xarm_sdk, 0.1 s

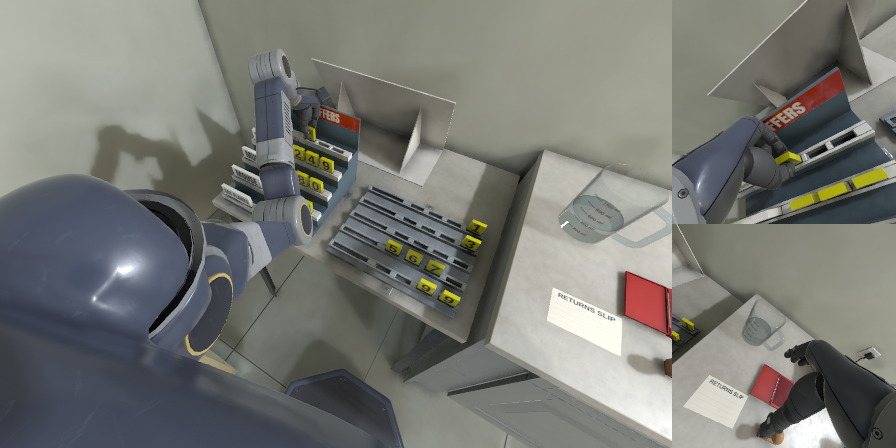R 516 -338 1119, 0 0 -100, 100 0 0, 96, tips 15 -12 123, 21 106 124, 4 106 125, -13 107 122, -28 104 102. L 609 446 967, -4 1 -100, -99 -12 4, 1, tips 15 -35 124, 16 -56 126, 6 -45 63, -10 -43 56, -22 -42 51. Base. Head 32 56. Camera 95 38 1471, 48 30 -83, 53 -85 0
right.set_servo_cartesian([516.4, -338.1, 1119.2, -179.9, -0.1, 90.0])
right.set_gripper_position(850)
right.move_thumb(14.9, -12.0, 123.1)
right.move_index(21.1, 105.6, 124.2)
right.move_middle(3.9, 106.3, 125.3)
right.move_ring(-12.5, 106.7, 121.6)
right.move_little(-28.1, 104.4, 102.2)
left.set_servo_cartesian([608.6, 445.9, 967.1, 177.8, 0.7, -83.2])
left.set_gripper_position(8)
left.move_thumb(15.0, -35.0, 124.2)
left.move_index(16.2, -56.4, 126.1)
left.move_middle(6.5, -45.3, 62.7)
left.move_ring(-10.3, -43.0, 55.8)
left.move_little(-22.0, -41.7, 51.1)
base.move(0.0, 0.0, 0.0)
head.move(32.1, 55.6)

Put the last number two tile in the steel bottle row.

right.set_servo_cartesian([516.4, -338.0, 1119.3, -179.9, -0.1, 90.0])
left.set_servo_cartesian([608.4, 446.2, 970.5, 177.8, 0.8, -83.2])
left.set_gripper_position(34)
left.move_thumb(15.0, -32.0, 124.2)
left.move_index(16.2, -58.4, 126.1)
left.move_middle(6.5, -45.2, 62.5)
left.move_ring(-10.6, -42.4, 56.0)
left.move_little(-21.5, -41.7, 51.3)
base.move(0.1, 0.0, 0.0)
head.move(32.0, 55.6)
